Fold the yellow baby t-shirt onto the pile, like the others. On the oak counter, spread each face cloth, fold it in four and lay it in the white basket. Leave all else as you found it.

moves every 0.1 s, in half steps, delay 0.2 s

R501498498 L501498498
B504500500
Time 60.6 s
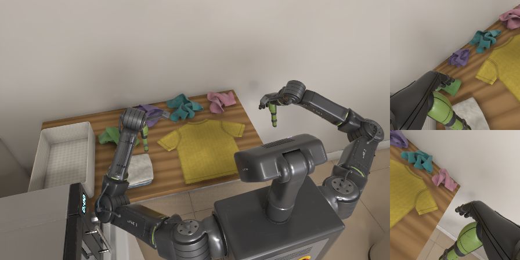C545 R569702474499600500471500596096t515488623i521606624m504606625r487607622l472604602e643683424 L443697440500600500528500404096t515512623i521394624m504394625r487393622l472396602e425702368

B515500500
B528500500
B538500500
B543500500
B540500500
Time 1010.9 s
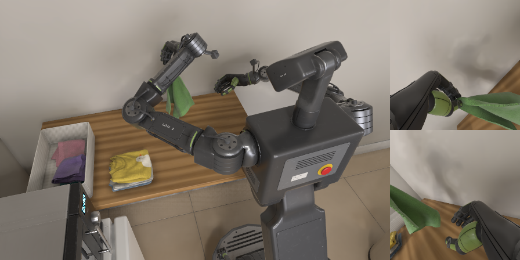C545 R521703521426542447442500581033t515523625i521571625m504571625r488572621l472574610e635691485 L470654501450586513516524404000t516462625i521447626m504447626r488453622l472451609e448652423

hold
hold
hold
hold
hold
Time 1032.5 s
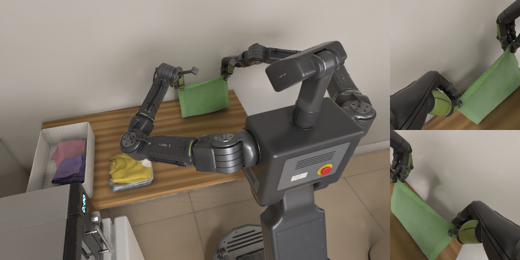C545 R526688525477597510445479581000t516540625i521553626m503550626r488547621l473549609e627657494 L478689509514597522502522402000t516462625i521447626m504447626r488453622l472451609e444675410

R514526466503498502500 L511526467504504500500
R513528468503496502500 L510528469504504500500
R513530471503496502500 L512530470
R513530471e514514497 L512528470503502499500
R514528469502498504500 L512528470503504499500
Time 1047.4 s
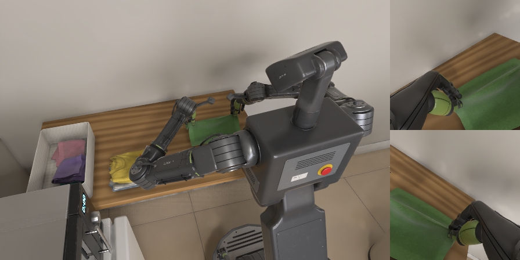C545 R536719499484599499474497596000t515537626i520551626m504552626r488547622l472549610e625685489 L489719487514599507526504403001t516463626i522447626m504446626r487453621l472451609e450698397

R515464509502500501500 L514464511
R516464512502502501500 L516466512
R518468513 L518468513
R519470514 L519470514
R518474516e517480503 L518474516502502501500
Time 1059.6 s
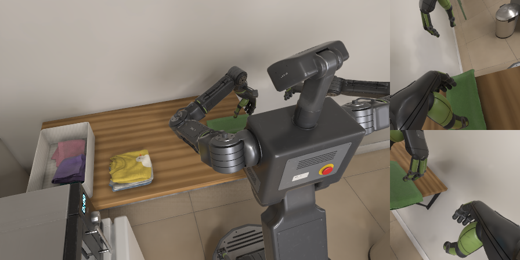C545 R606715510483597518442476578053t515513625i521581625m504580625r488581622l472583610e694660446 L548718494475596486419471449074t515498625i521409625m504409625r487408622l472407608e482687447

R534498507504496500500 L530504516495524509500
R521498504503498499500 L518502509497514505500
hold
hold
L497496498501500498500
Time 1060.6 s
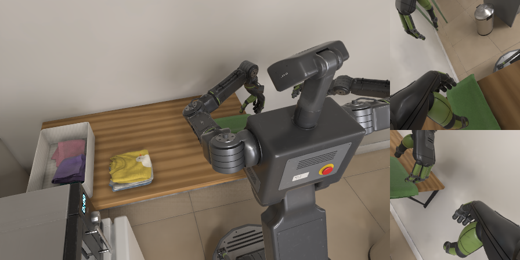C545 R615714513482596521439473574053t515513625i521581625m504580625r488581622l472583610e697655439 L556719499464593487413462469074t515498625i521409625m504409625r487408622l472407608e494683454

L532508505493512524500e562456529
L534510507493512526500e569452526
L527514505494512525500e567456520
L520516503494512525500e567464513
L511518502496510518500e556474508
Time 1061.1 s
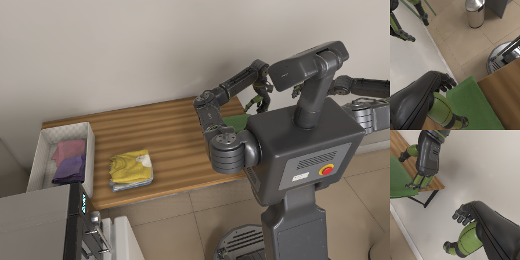C545 R615714513482596521439473575053t515513625i521581625m504580625r488581622l472583610e697656439 L561721501449585486418447478074t515498625i521409625m504409625r487408622l472407608e506675459

L506520499499504509500e533492504
L501524498501500503500e516502501
L501528498
L501530498
L502534497
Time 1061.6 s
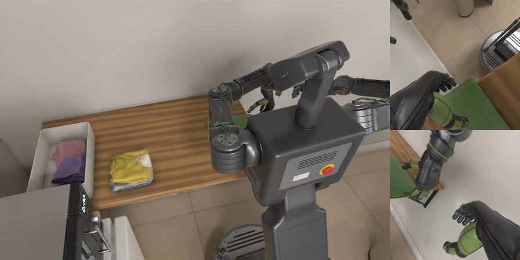C545 R615714513482596521439473575053t515513625i521581625m504580625r488581622l472583610e697656439 L564726502437576487425435485074t515498625i521409625m504409625r487408622l472407608e517670461

L499532497
L498532496
L493532496
L491530495
L484522495
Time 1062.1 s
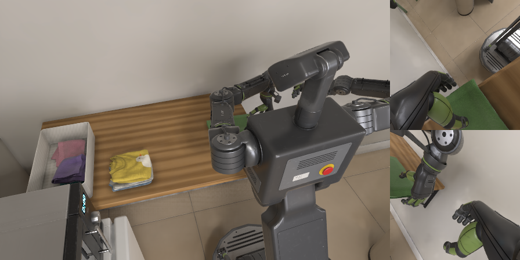C545 R615714513482596521439473574053t515513625i521581625m504580625r488581622l472583610e697656439 L565736502437576487425435485074t515498625i521409625m504409625r487408622l472407608e518675460

L475512494
L470504491
L469500490
L475494492
L487486494
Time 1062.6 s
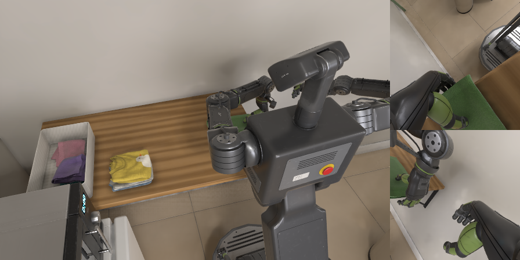C545 R615714513482596521439473575053t515513625i521581625m504580625r488581622l472583610e697656439 L560742501437576487425435485074t515498625i521409625m504409625r487408622l472407608e514678459

L497474498
L499466497
L499462497
L497462498
L495464497
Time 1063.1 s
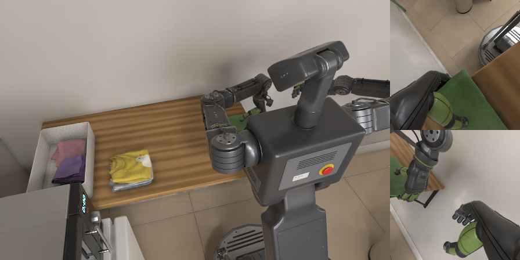C545 R615714513482596521439473574053t515513625i521581625m504580625r488581622l472583610e697656439 L557737500437576487425435485074t515498625i521409625m504409625r487408622l472407608e509676459

L491466495
L493474496
L497486498
hold
hold
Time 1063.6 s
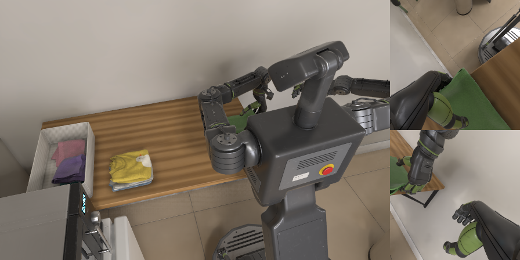C545 R615714513482596521439473574053t515513625i521581625m504580625r488581622l472583610e697656439 L555729500437576487425436485074t515498625i521409625m504409625r487408622l472407608e507672460

hold
L499502497t500496500i500505500m500505500r500505500l500505501
L504504498
L506502499i500505500m500505500r500505500l500505501
L506502499t500497500i500505500m500505500r500505500l500506500e511494502
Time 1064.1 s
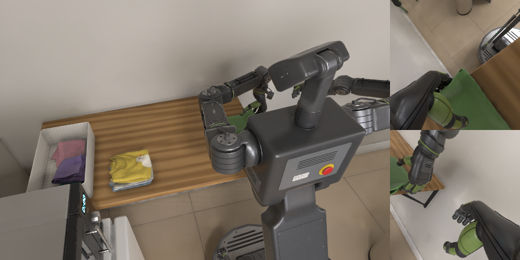C545 R615714513482596521439473574053t515513625i521581625m504580625r488581622l472583610e697656439 L556729500437576487425435485069t515496625i521412625m504411625r487411622l472410609e507672460

L504502498t500497500i500505500m500505500r500505500l500506500
L504502498t500497500i500505500m500505500r500505500l500505500
L504502498t500496500i500505500m500505500r500505500l500506500
L504502498i500505500m500505500r500505500l500506500
L504502498t500496500i500505500m500505500r500505500l500506500
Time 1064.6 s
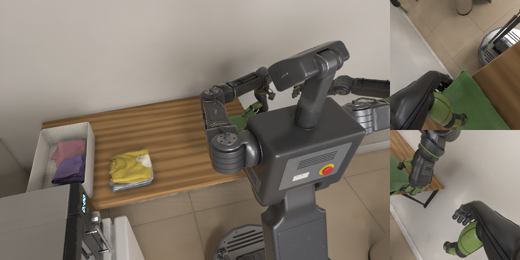C545 R615714513482596521439473574053t515513625i521581625m504580625r488581622l472583610e697656439 L557730500437576487425435485058t515492625i521419625m504418625r487418622l472418609e509672460

L504502498t500496500i500505500m500505500r500505500l500506500
L506502499t500496500i500505500m500504500r500505500l500506500
L506502499t500495500i500505500m500504500r500505500l500505500
L504502498t500495500i500505500m500504500r500505500l500505500
L503502499t500494500i500505500m500504500r500505500l500505500
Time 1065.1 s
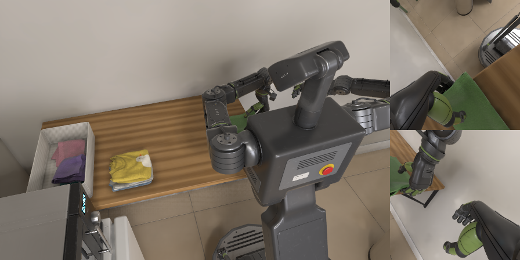C545 R615714513482596521439473574053t515513625i521581625m504580625r488581622l472583610e697656439 L559731501437576487425435485043t515485625i521427625m504426625r487427622l472429609e511673460

L503502499t500494500i500505500m500504500r500505500l500505500
L504502498t500494500i500505500m500504500r500505500l501505500
L504502498t500494500i500505500m500504500r500505500l501505500
L506502499t500494500i500505500m500504500r500505500l500505500
L506502499t500494500i500505500m500504500r500505500l500505500
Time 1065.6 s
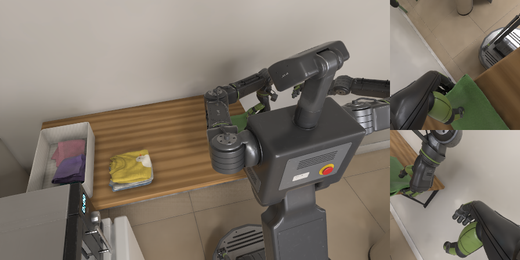C545 R615714513482596521439473574053t515513625i521581625m504580625r488581622l472583610e697656439 L560732501437576487425435485027t515477625i521435625m504433625r487434622l472437609e513673460

L504502498t500494500i500505500m500504500r500505500l500505500
L504502498t500494500i500505500m500504500r500505500l500505500
L504500498t500494500i500506500m500504501r500506500l500505500
L503500499t500494500i500506500m500504501r500506500l500505500
L501500498t500494500i500506500m500505500r500506500l500505500
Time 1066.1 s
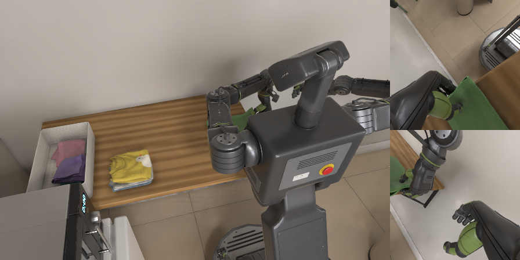C545 R615714513482596521439473574053t515513625i521581625m504580625r488581622l472583610e697656439 L562733501437576487425435485011t515467625i521443626m504439625r487442622l472445609e515674460

Lt500493499i500507499m500506499r500506500l500504500
Lt500492499i500508498m500506499r500506500
L499496497t500494499i500505499m500506500
Lt500495499m500506500
Lm500507499
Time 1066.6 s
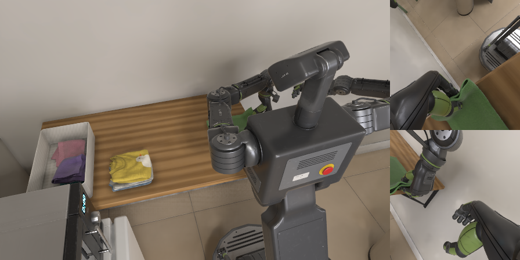C545 R615714513482596521439473574053t515513625i521581625m504580625r488581622l472583610e697656439 L562734501437576487425435485003t515465626i522448626m504446626r487452622l472451609e515674460

Lt500488497i499506498m500503498
Lt501479494i498510497m500505497
Lt502472490i498513495m501506496
Lt502472489i498515494m501508496
hold
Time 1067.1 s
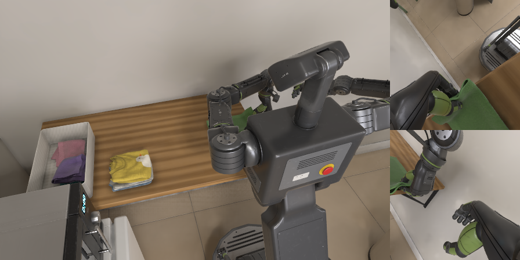C545 R615714513482596521439473574053t515513625i521581625m504580625r488581622l472583610e697656439 L563733501437576487425435485002t515465626i521448626m504447627r487453622l472451609e515674460

hold
L498498496
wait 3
R506498499 L501488498500500496500
R512498500500498500500 L506478499502500489500
R515498502 L510476499503500488500
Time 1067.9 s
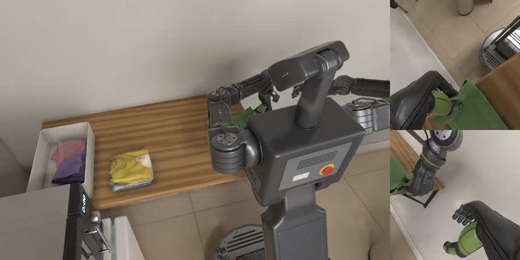C545 R615714513482596521439473574053t515513625i521581625m504580625r488581622l472583610e697656439 L563733501437577487425436485001t514464626i519448626m504447627r487453622l472451609e515674460

R515498502 L510478499503500488500
R515498502 L510480499503500488500
R515498502499500497500 L509480501503500488500
R512496503498498499500 L511480502503500488500e494492501
R512496503 L512482500503500488500e493484503
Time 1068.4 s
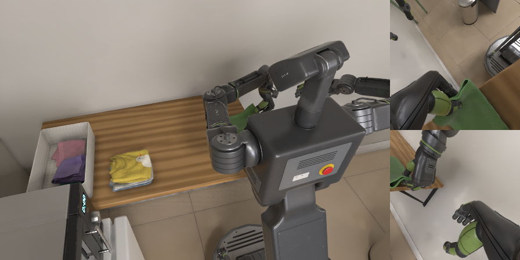C545 R620715514482596520438473574053t515513625i521581625m504580625r488581622l472583610e697654437 L566728502446584489418445483001t514464626i519448626m504447627r487453622l472451609e512673460

R515498502 L513484498503500488500e495484504
R514498499499500497500 L514484499502500489500e497488501
R513498501 L514484499503500488500
R514498504500498500500 L513484501503500488500
R514498504500498500500 L513484501503500488500
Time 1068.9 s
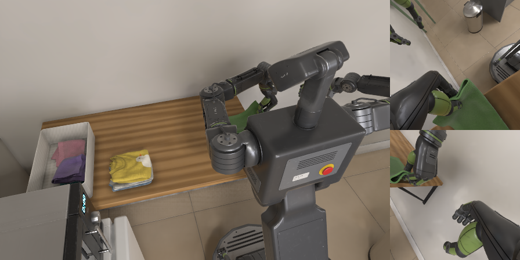C545 R624714516483597519437475574053t515513625i521581625m504580625r488581622l472583610e698653436 L570724503456589491412455482001t514464626i519448626m504447627r487453622l472451609e509670461

R513498501 L516486501503500488500e501490503
R513498501 L516486501502500489500e502488501
R513498501498500499500e502504497 L516486501502500489500e502490501
R515496502498498499500 L516488501503500488500
R515496502 L516490501503500488500
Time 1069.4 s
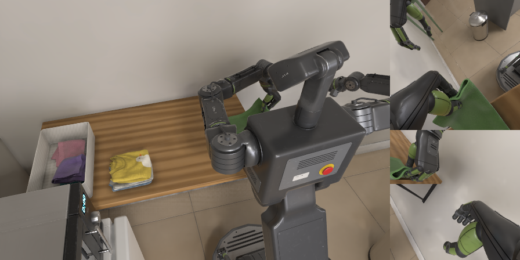C545 R628715517483597519437475573053t515513625i521581625m504580625r488581622l472583610e698652434 L575721504465593493408464481001t514464626i519448626m504447627r487453622l472451609e508668461

R513498501 L518490502502500489500
R511498502 L516490501502500489500e506496501
R507498500 L510492499e503488502
R501498498 Le504494500
hold
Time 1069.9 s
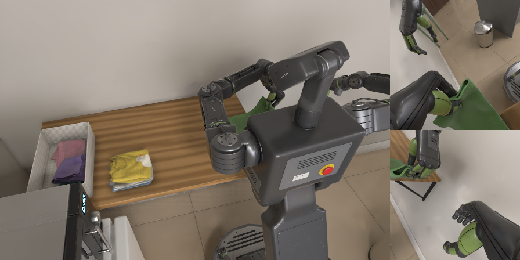C545 R633714518483597518436476573053t515513625i521581625m504580625r488581622l472583610e698652433 L580718505476597495405475481001t514464626i519448626m504447627r487453622l472451609e507668461

hold
hold
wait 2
R495496497
hold
hold
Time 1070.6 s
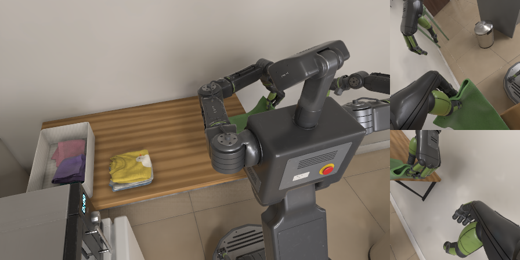C545 R633715518483597518436476573053t515513625i521581625m504580625r488581622l472583610e698651433 L581719505476597495405475481001t514464626i519448626m504447627r487453622l472451609e507667461

hold
L511496502502500497500
L520494505501500494500
L512492503501500494500
L498490499502498492500e488494500
L484486495502498489500e471484498
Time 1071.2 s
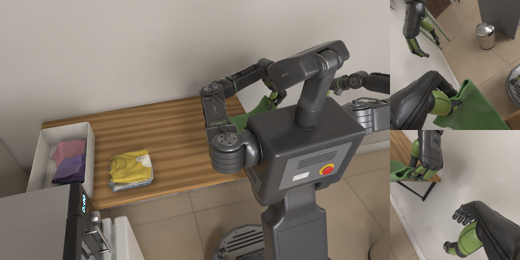C545 R633714518483597518436476573053t515513625i521581625m504580625r488581622l472583610e698651433 L584718506479598495404478481001t514464626i519448626m504447627r487453622l472451609e509667461

L475484492502498489500e463488496
L472484492504498490500
L472488492502498489500
L474490493502498489500
L474492493502500489500
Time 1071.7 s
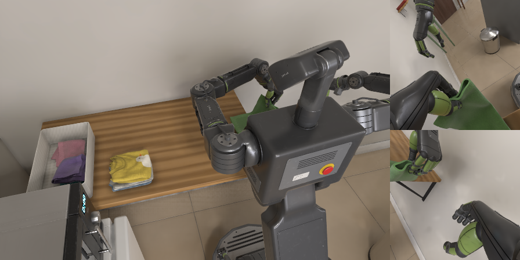C545 R633714518483597518436476573053t515513625i521581625m504580625r488581622l472583610e698651433 L579715505487599497403487479001t514464626i519448626m504447627r487453622l472451609e501666460

L472494492502500489500
L472494492502498489500
L474496493502498489500
L474496493504500490500
L474496493503500488500
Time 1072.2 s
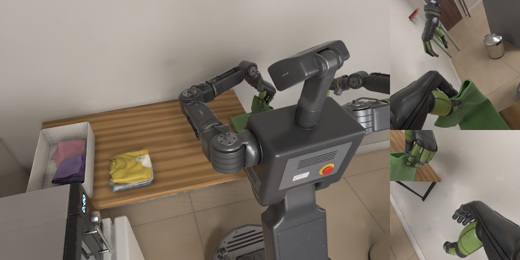C545 R633714518483597518436476573053t515513625i521581625m504580625r488581622l472583610e698651433 L573714504497600499403497477001t514463626i519448626m504447627r487453622l472451609e490669456

L472498492503498488500
L473500490503498488500
L473500490503500488500
L473502490503500488500
L475506492504500486500
